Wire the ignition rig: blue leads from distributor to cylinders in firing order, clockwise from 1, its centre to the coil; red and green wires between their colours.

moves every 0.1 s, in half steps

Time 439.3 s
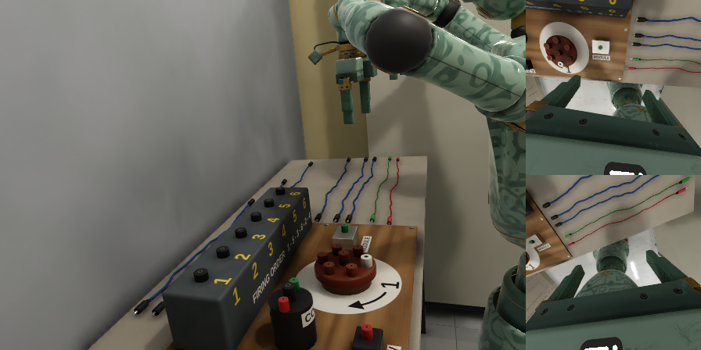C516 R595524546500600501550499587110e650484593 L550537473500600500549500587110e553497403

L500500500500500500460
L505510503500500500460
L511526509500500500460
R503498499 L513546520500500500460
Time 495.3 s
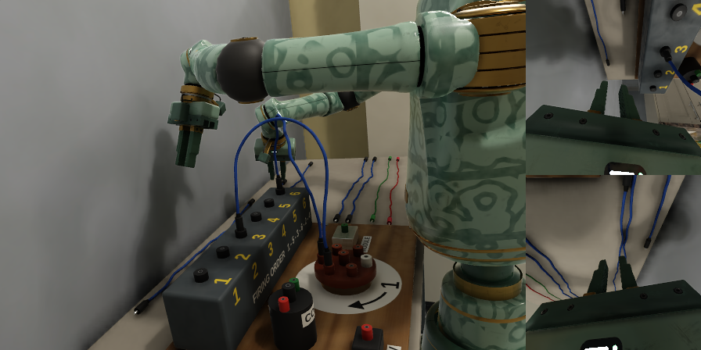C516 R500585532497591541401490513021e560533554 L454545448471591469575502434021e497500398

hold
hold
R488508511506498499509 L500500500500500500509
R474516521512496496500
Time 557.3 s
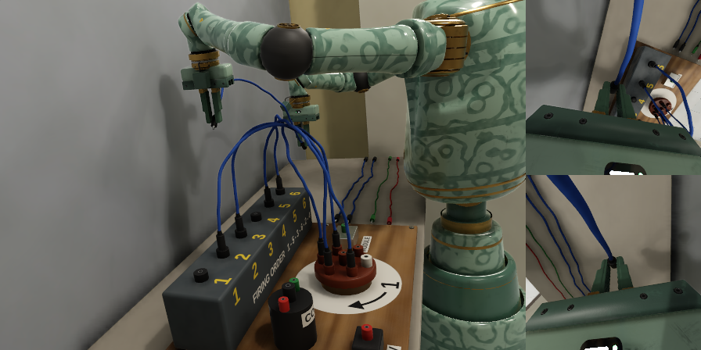C516 R524573575497600497408499540013e585529619 L468530487497600509596505474013e513496428

B492518509
B488525514
B485532518
B482536520
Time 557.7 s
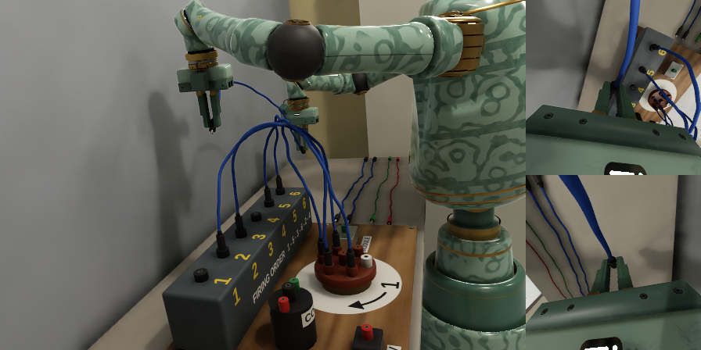C516 R522573562497600496407499537013e580529606 L469530472497600509597505477013e517496412

B481539521
B480540522
B481540521
B482537520
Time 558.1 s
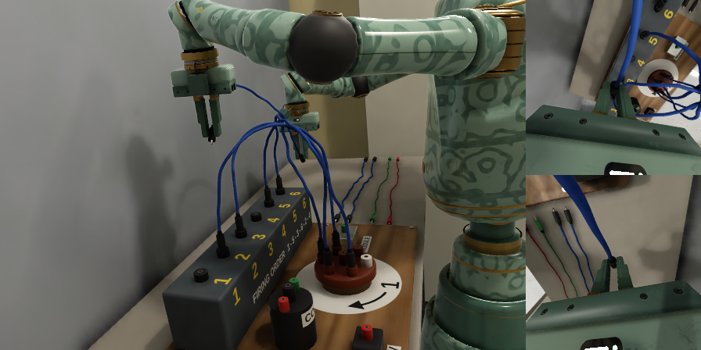C516 R519573533497600497405499530013e575529583 L473530439496600509599505485013e524496386

B484533518
B486528515
B490521512
B494513508
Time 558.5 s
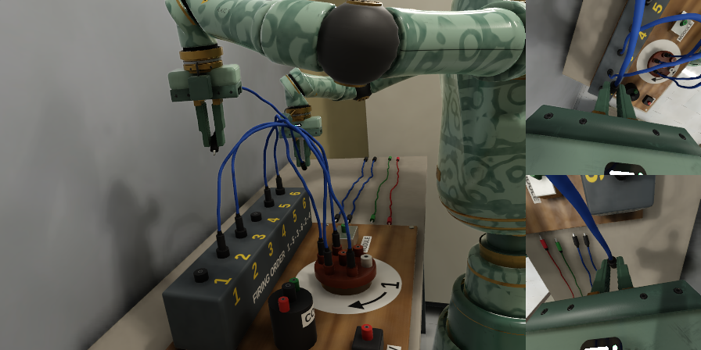C516 R519573514498600497403498525013e572529567 L477530418496600509599505489013e531496367

hold
hold
hold
hold
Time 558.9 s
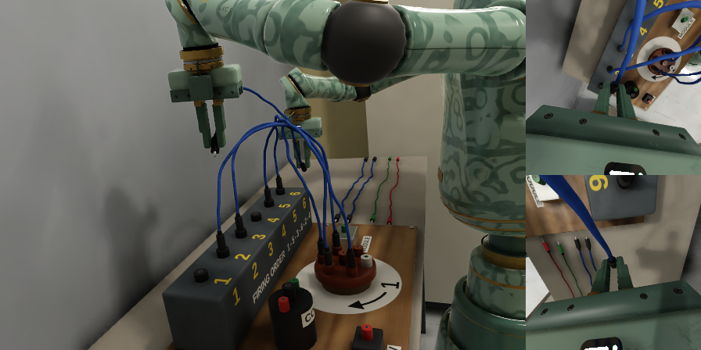C516 R519573513498600496403499525013e572529566 L477530417496600508599505490013e531496366

hold
hold
hold
hold
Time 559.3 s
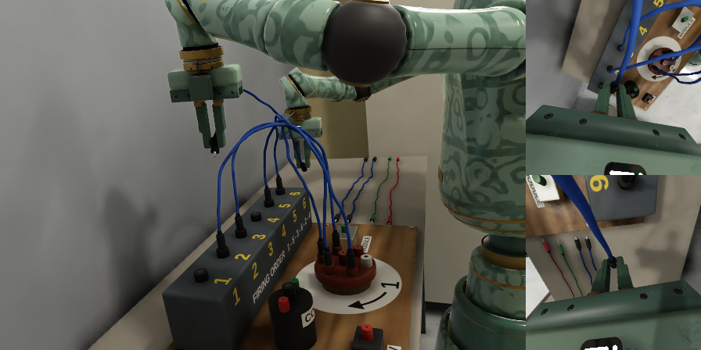C516 R519573512498600496403499525013e572529566 L477530416496600508599505490013e531496366

hold
hold
R507500481496500502500 L502504497504500500500
R513500461491500503500 L502510494508498498500
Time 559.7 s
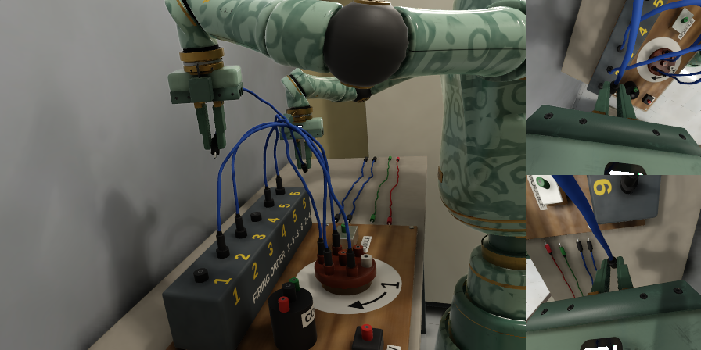C516 R520573509497600494403498525013e572529565 L477531416496599510599505490013e532496365

R520500439486500503500 L500516488514498497500
R525502424481502504500 L500522486518498498500
R531504408478502505500 L499528483522498500500
R532502399477500506500 L498530482523498498500
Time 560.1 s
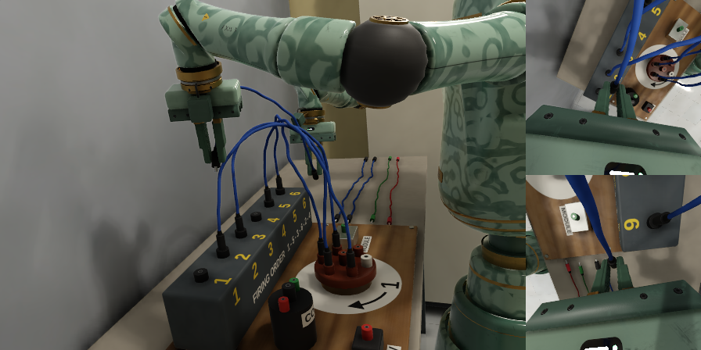C516 R525574492493598480403499526013e571534562 L477537413497597524600505492013e535502360

R531504396474500507500e501546462 L496532481524498496500
R530506395474502507500e504552457 L494534480525498497500
R528506394474502507500e504552453 L492536478525496497500
R528506394474502507500e506550449 L491536477524496496500
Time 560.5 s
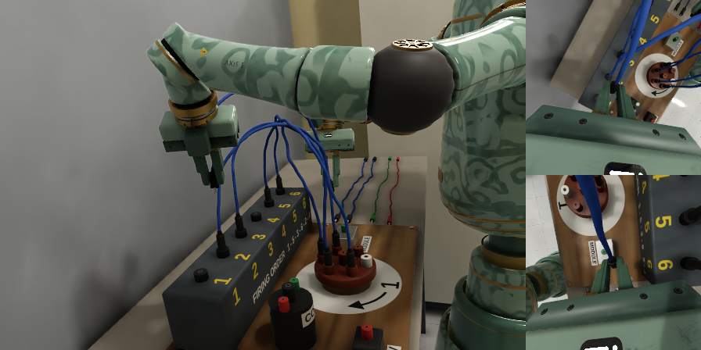C516 R531575471489593464404499527013e571544553 L476543409499592540600503495013e539508354

R525508395474500507500e511550445 L489536476523498498500
R522508395474500507500e516550442 L487538475524498499500
R520510396474502507500e519550438 L486540474525496497500
R518512395476502508500e521548435 L483542475524496496500
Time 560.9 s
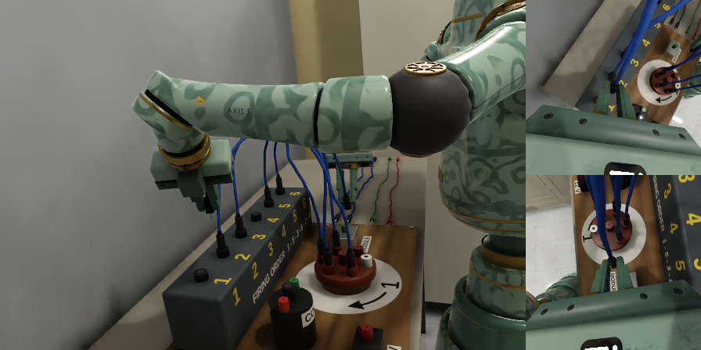C516 R537577445484582445404500528013e574555540 L472553402500581558600501498013e542514352

R514514397477502506500e523544434 L479544474521498497500
R511514402477500506500 L479544474518498498500
R507514416482500505500 L479538477516496498500
R505514434488502504500 L481532481511498498500
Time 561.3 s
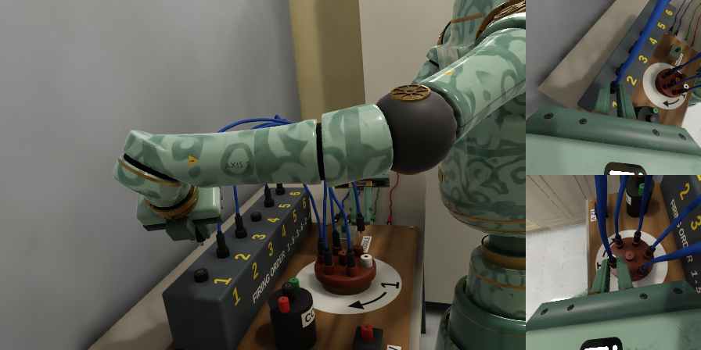C516 R539580425481573434404500529013e579563526 L468562397501572569600500500013e540520355

R502512456493500503500 L485522486507500500500
R500508474496500502500 L491514492
R500504488 L498506496500498500500
hold
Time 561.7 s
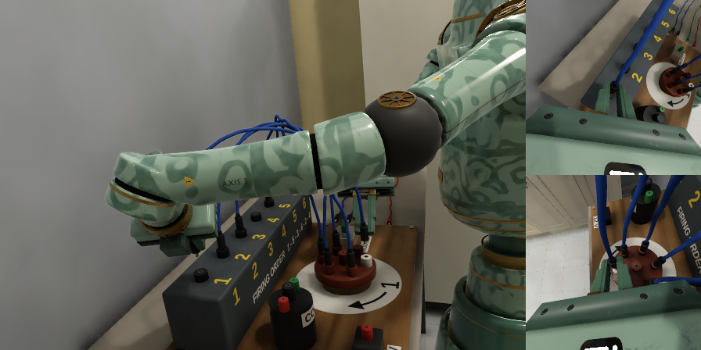C516 R539581419480570432404500529013e580564521 L466565395500571571600500500013e538522359

hold
L500500500
hold
hold
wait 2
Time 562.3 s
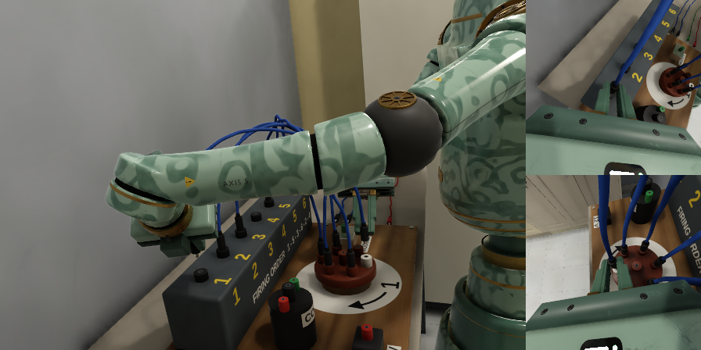C516 R539581419480570432404500529013e580564521 L466565395500571571600499500013e538522359

R502506501 L502506501
R502514501 L502514501
R500520500 L500518500
R500520500 L499518502
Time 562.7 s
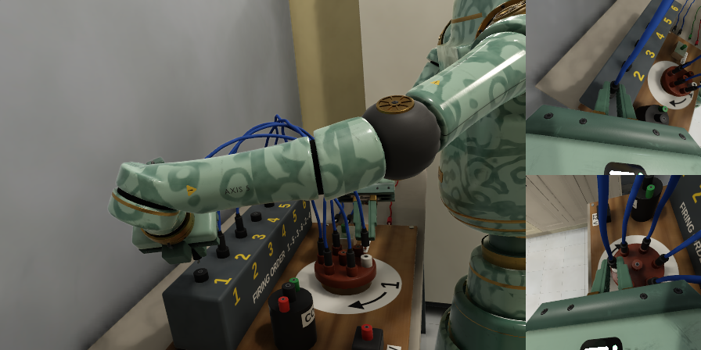C516 R539585419480570432404500529013e581565521 L466569395500571571600499500013e537523359

R500516500 L500516500
R502514501 L501512498
R502512501 L502510501
R502512501 L502512501
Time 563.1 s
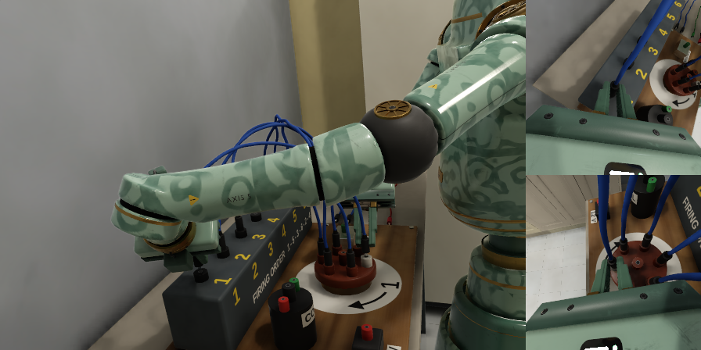C516 R539588419480570432404500529013e582566521 L466572395500571571600499500013e537524360

R502514501 L502514501
R500516500 L500514500
R500522500 L500520500
R500530500 L500528500
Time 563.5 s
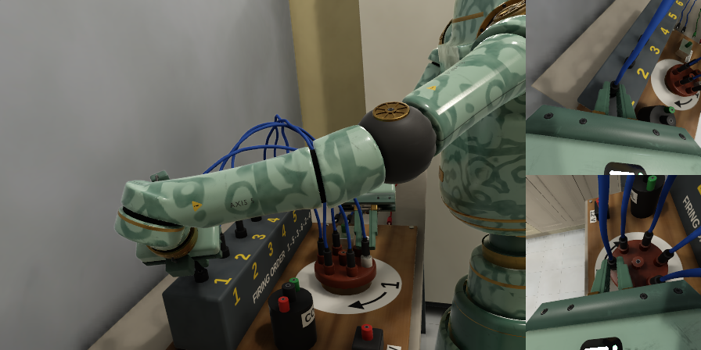C516 R539589420478569431404499529013e583567521 L466573396500570572600500500013e537525362

R500534500 L501532498
R500538500 L501538498
R501536498 L501538498
hold
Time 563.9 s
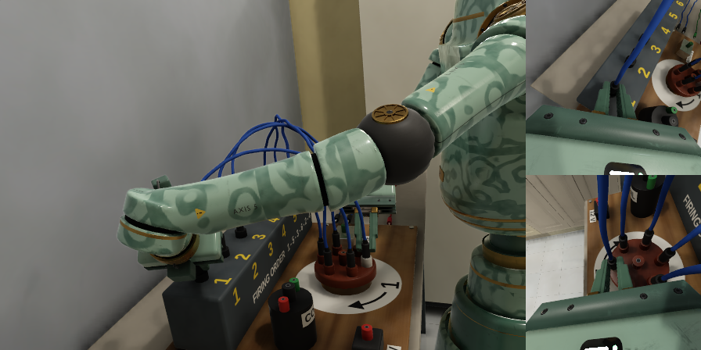C516 R539590420478568430404499529013e584567522 L466574396499569573600501501013e536526363

L501530498492502497500
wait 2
R500522500 L500530500
R500512500 L502528501
R501504498 L500528500502500497500e497518515
R501498498 L499528497511500498500e490522530
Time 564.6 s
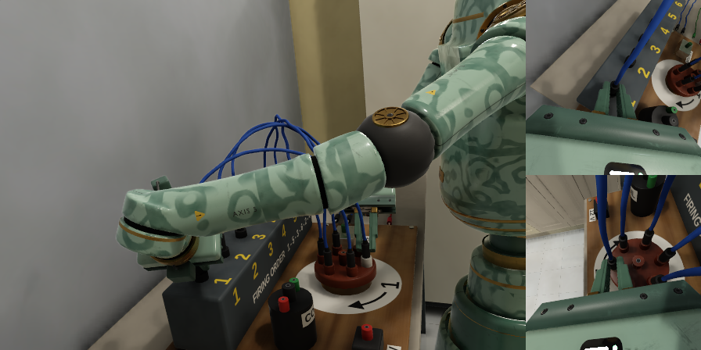C516 R539590420478570431404499529013e584567521 L466574395500567575600500500013e536527364

L501528498502500497500e495514518
R500496500 L502530501489500498500
hold
hold
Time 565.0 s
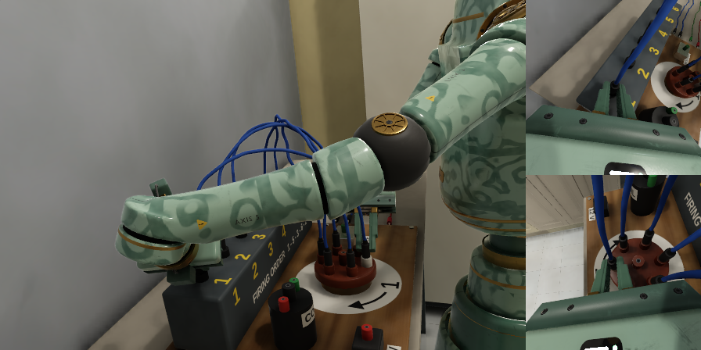C516 R539590419479570432404499529013e583567521 L466574395499565576600501500013e536528365

hold
hold
hold
L502520501
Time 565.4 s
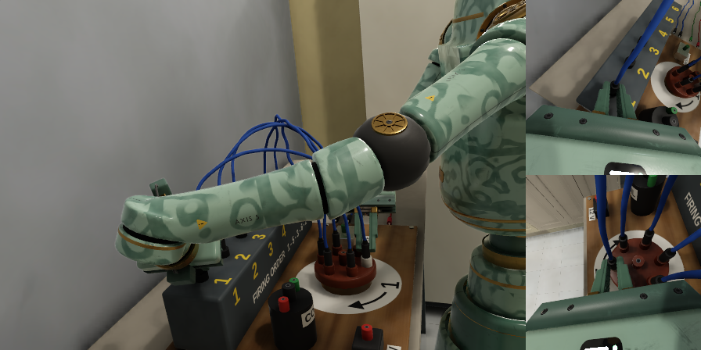C516 R539590419479570432404499529013e583567521 L466574396500565576600500500013e536528365

L502510501
L502502501
R502496501 L502496501
hold
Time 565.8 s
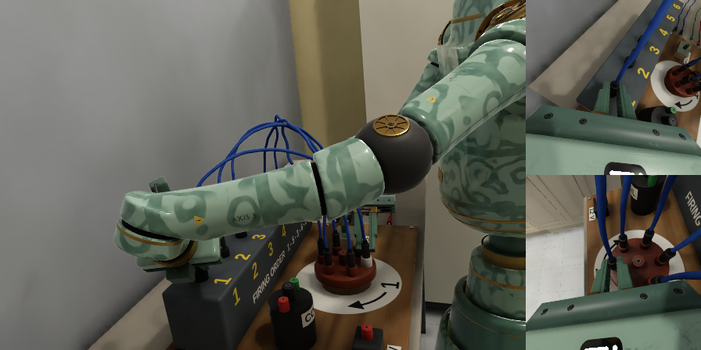C516 R539590419480571432404500529013e583567521 L466574396500567574600500500013e537528363

hold
hold
hold
R502498501500500500510 L502496501500500500510
R502498501500500500508 L501498498500500500508
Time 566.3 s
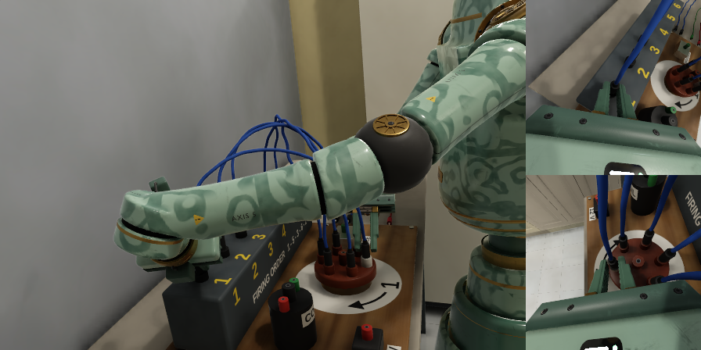C516 R539590419480571432404500529023e583566521 L466574396500568574600499500013e537528363

R505496508 L502492494
R505488515 L501484484
R508476524 L501470469
R513466532502500501500 L500454455499500502500
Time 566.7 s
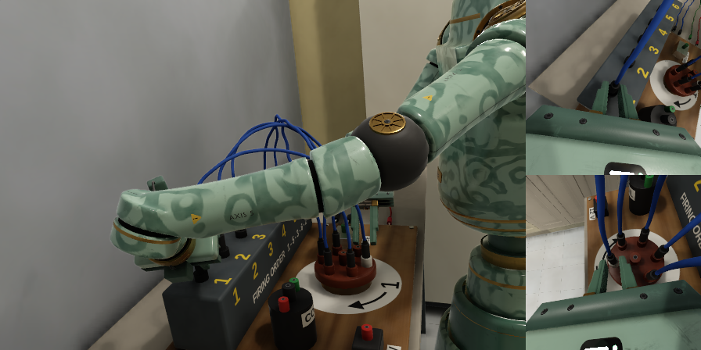C516 R539587423480571432404500529021e583566524 L465572393501567574600499500021e536527363

R512464544507500500500 L505450463492500502500
R503464559512500496500 L504444483483502501500
R494470579519498493500e475472546 L503430502477502502500
R490476596523498494500 L508420517475502503500
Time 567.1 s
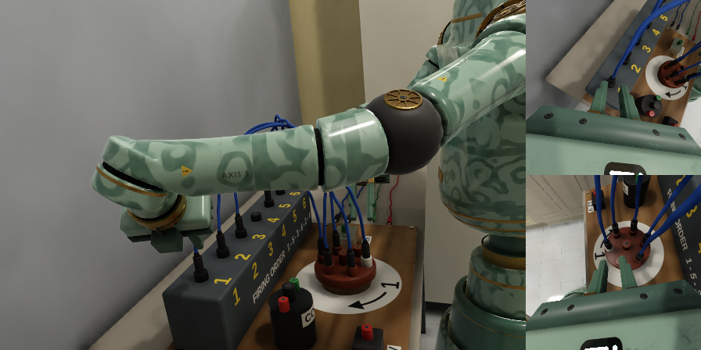C516 R540580436481577439404500529021e579562533 L466559388500575566600501499021e538520358

R488480604523500494500 L509416530475504503500
R485484605524500492500 L509416541475504503500
R482486605524498492500 L508420550472504503500
R479486606526498493500 L509424556472504503500
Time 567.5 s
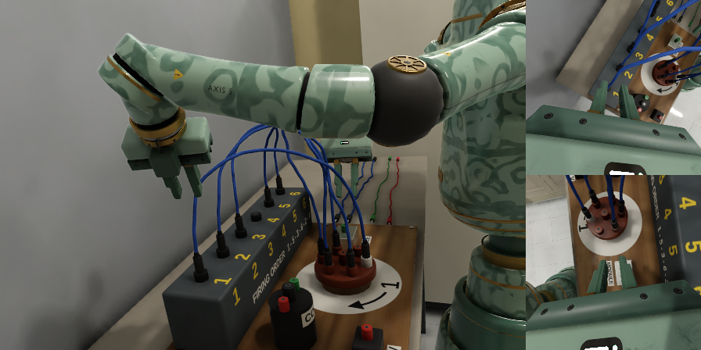C516 R537576458486587453404499528021e574552547 L468541397500587549600503496021e537511357

R480484601526498493500e486446551 L509428563472504503500
R481482592524500492500e487448542 L509432568473502502500
R482484579523500494500e487450532 L505444565475502503500
R485486564520500494500e486456522 L505456558477502502500
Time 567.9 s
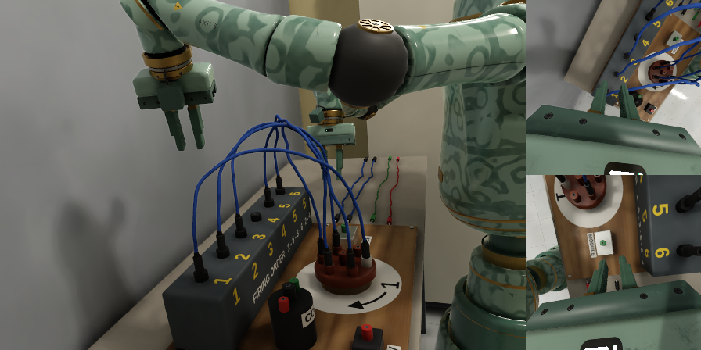C516 R532573478490595469404499527021e572541557 L469526411498596529600504494021e531501366

R489486543516500494500 L504470545484502502500
R494488527512500496500 L504482531490502501500
R497494512 L502490516
R501498503 L501496506497500501500
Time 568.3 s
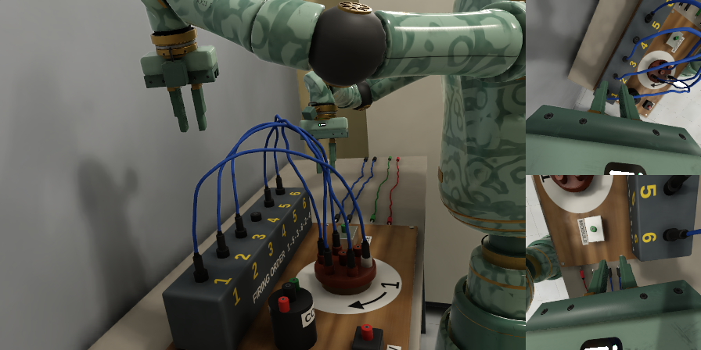C516 R530571485493597478404499527021e570535559 L469522418498598521600504492021e528496373

L502500501
hold
hold
B497496498
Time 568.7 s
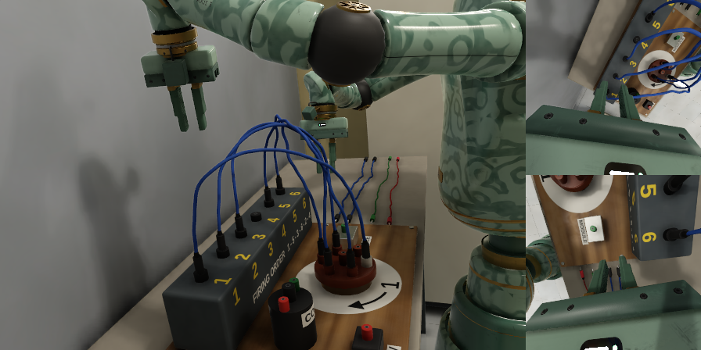C516 R531570485493597478404499527021e570535559 L469522418498598520600504492021e528496373

B493489496
B488482493
R504498505 B483475490
B479469488
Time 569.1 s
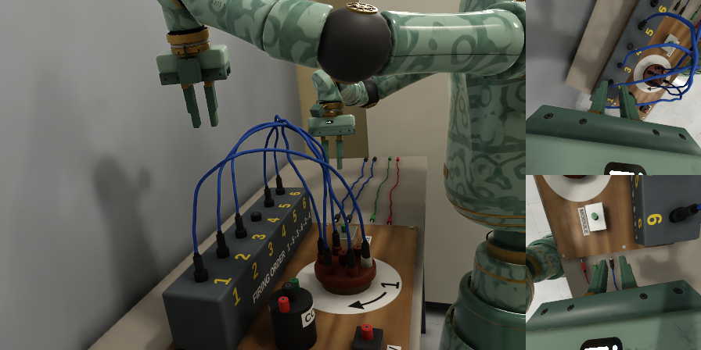C516 R538571493492597478404499529021e579535566 L475522427498598520599504490021e533496381

B476464486
B474461485
B472458484
B471457483
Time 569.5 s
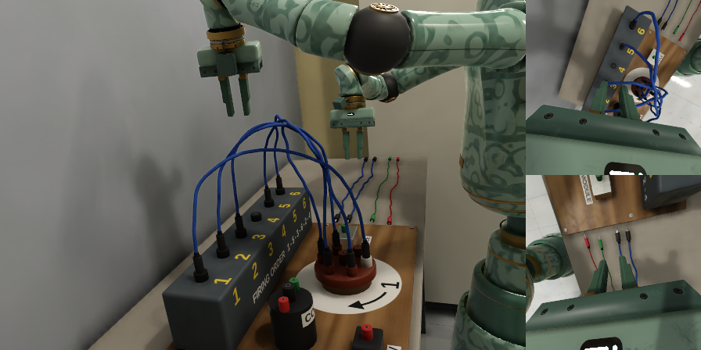C516 R555571511491597478406499533021e599535582 L489522448499598520599504486021e545496399

B471458483
B473461484
B476464486
B479468488
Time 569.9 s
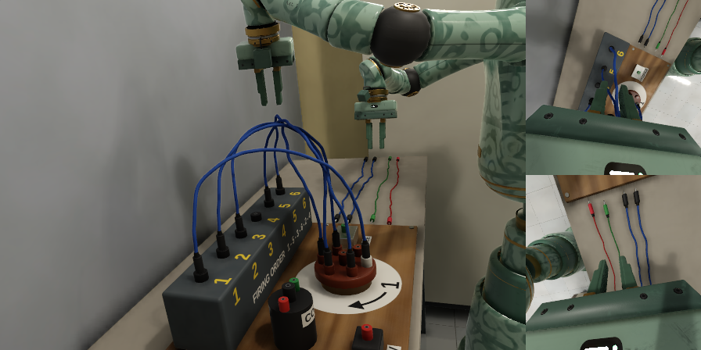C516 R574570528490597479408499538021e621535597 L505522469500598520598504481021e558496417

B482474490
B487481492
B492488495
B497495498
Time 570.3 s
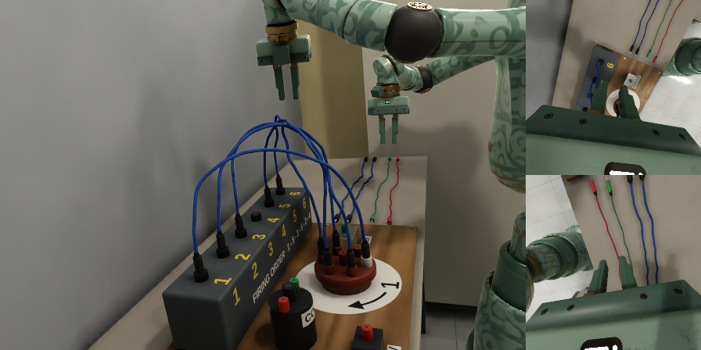C516 R584570537489597479408499540021e633535605 L514521479500598520598504479021e565496426

hold
hold
hold
hold
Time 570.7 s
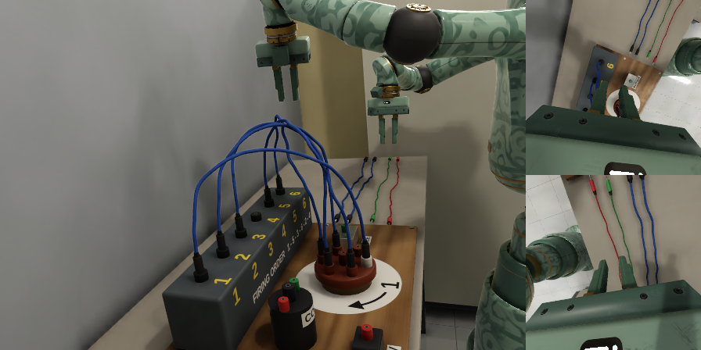C516 R583571537490597479408499540021e633535605 L513522479501598520598504479021e565496426

hold
hold
R497502519506500499509 L507514507494500501509
R493506541512500496500 L514530519488502504500
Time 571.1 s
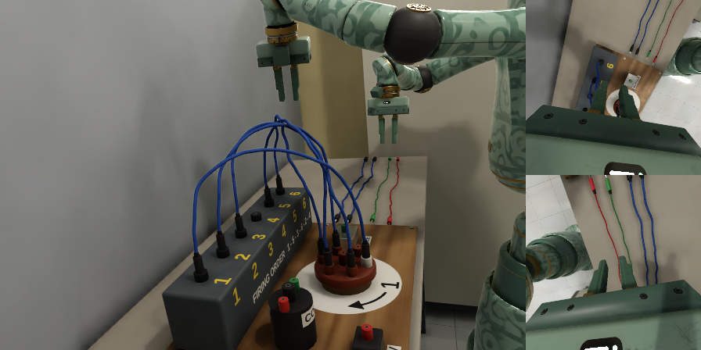C516 R583571537490597480408499540021e633534605 L514522479500598520598504479021e565496427

R490510563517500492500 L521548530482502505500
R488514581522498488500 L527562536477502506500
R487518594528498487500 L532576539471502508500
R489522602532498487500 L534582543470504507500
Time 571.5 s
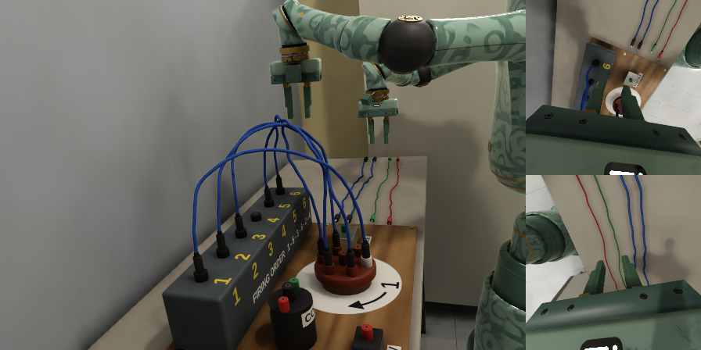C516 R580574555498600497408499539030e633529609 L519537487495600501597505476030e564501431

R491524606532498487500e503488509 L534584543470504507500
R494526605532500487500e505496508 L534584543469502508500
R499528604532500487500e506498506 L533586541469502508500
R499530604532498487500 L532584539469504508500
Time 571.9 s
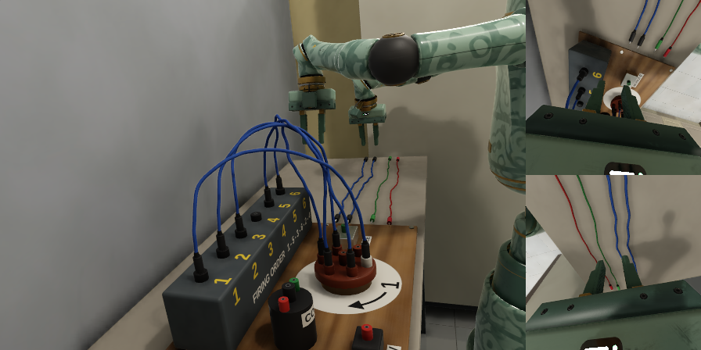C516 R579579576507598518408499538030e634527610 L526553496491598480596504473030e562507444

R502532604532498487500 L533584538469504508500
R506534601532498487500 L531588537470504509500
R509536601531498489500 L529588536471504508500
R511538600531498489500 L530586534470502507500
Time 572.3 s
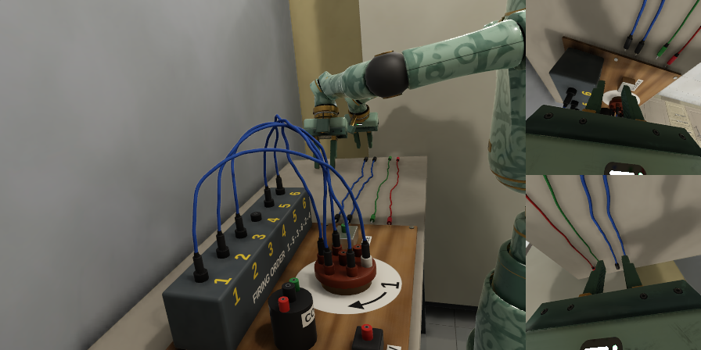C516 R579588601517589543407500537030e635529611 L533575505483588455595502469030e565515462

R515540598529498488500 L529584533470502509500
R516540594529498488500 L527582532473504509500
R516536579525498490500 L524572525477504506500
R513528561520498494500 L519558519482502505500
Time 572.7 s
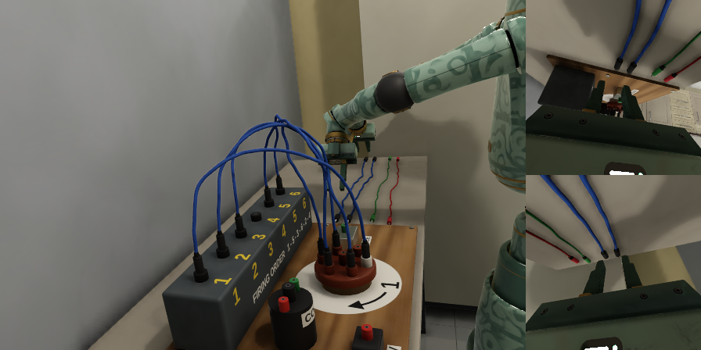C516 R582595620523578559407501536030e637534610 L538591511478577439595501468030e576528483

R510518540515498495500 L513538513488502504500
R506512523509500497500 L507522507492502502500
R502506508 L502510504
hold
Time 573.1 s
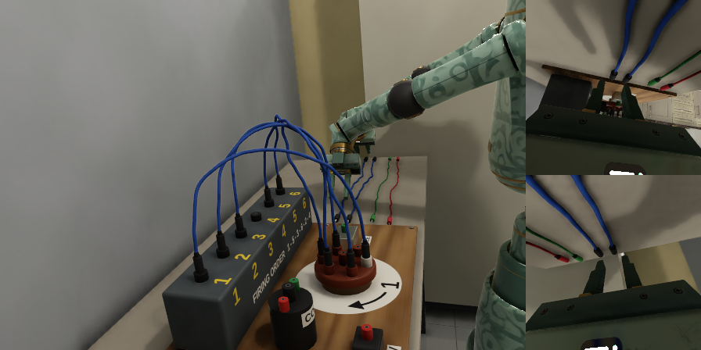C516 R584599628526571566407501536030e637536608 L540599514477570433594500467030e584533492

R501500498
hold
hold
hold
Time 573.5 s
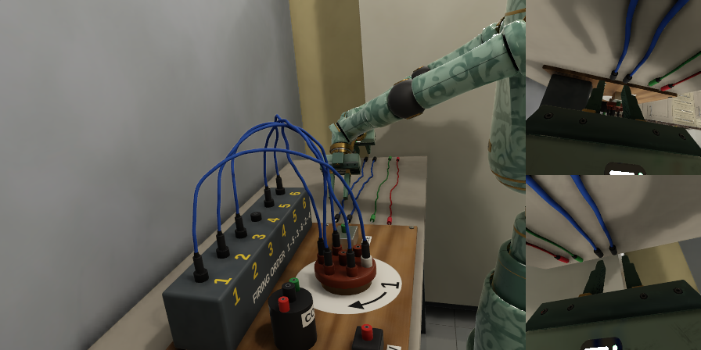C516 R584599628526571566407501536030e637536608 L540599514476570433594500466030e584533491

R505504510500500500495 L495504485500500500493
R510510525 L490510472
R513520535 L486520462500502500500
R516528539 L487526461
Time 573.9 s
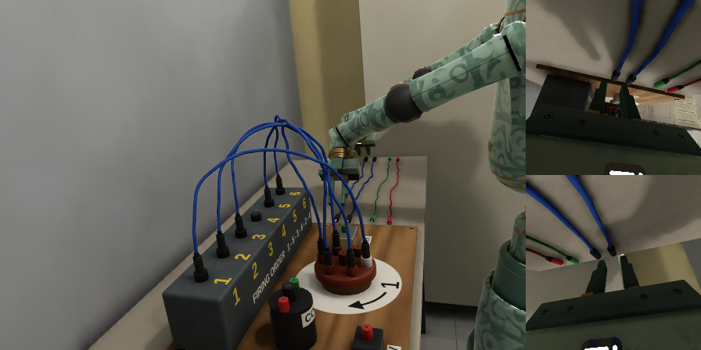C516 R586603634526571566407501536025e639537610 L538602508476570433594500466023e581534486

R514532530501500503500 L490528467500502500500
R510530518 L494526480
R505522508 L497520491499502502500
R501516503500500500500 L499518497
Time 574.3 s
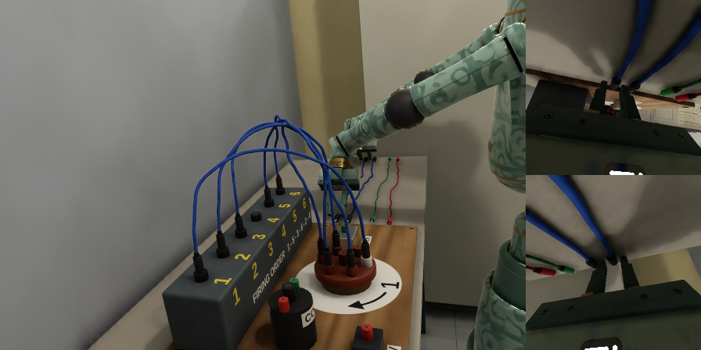C516 R587609638525571566407500536025e640539609 L536607504475570433594500465023e580537483

R500510500 L500516500
R501506498 L500512500
R501502498
hold
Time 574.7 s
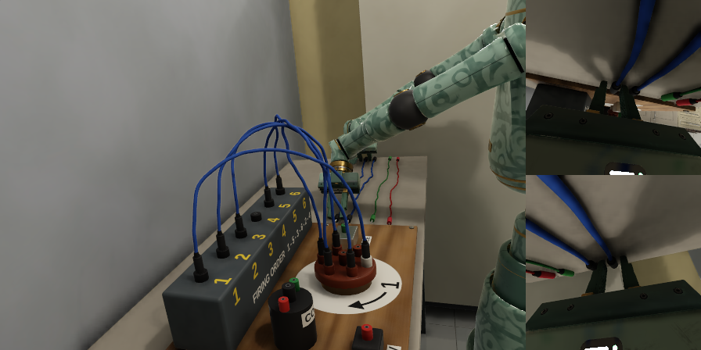C516 R587610638525571566407500536025e639540608 L536609504474570433594500465023e583538485

hold
R501502498500500500475 L503502499503500499477
R501500498
hold
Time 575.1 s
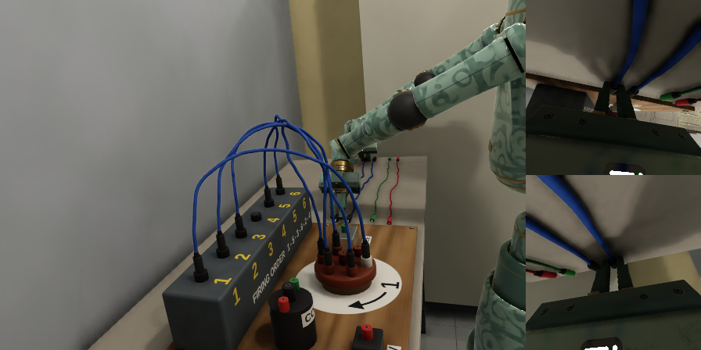C516 R588610638525571566407500536013e639540608 L537609504474570433593500464013e582538484

R499498502 L497500501
R498490499 L499492502
R498478496 L501478503
R496464483495502504500 L503458502506500499500
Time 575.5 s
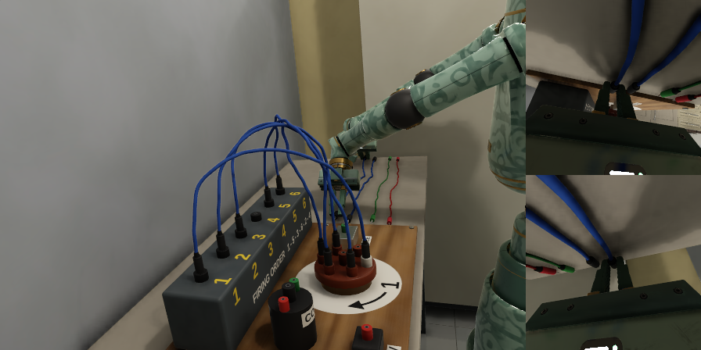C516 R587607637525571566407500536013e640539609 L536606504474571434593501464013e580537483

R495458471493504507500 L503444499512498496500
R491462451488506511500 L499432490522496492500
R490468434483508515500 L497424479528498490500
R489474421479510518500 L493420470532498487500
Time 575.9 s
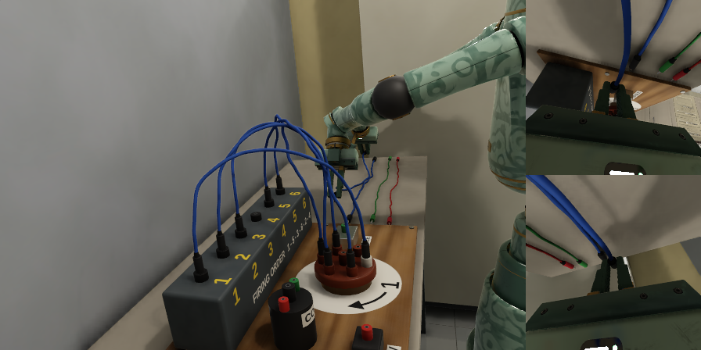C516 R585600627521578558408495539013e642536613 L536593503478581445594502465013e569527467

R488478416479510518500 L493420467534496488500
R488482411479510518500 L492420464534496488500
R488484409479510518500 L489420462535498487500
R487486406478510519500 L489422462535498487500
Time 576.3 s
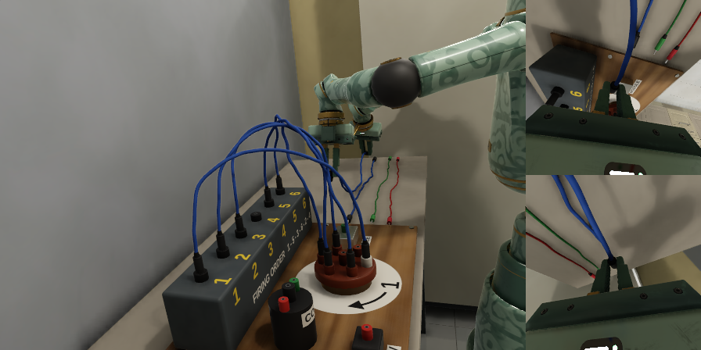C516 R583596608513589544413490547013e642534613 L534576495486594468594503467013e564517444

R486484403478510519500 L490422460534496488500
R489484403477510516500 L490422460534496488500
R489484400477510516500 L490422460534498488500
R488484397479510518500 L487422461535498489500
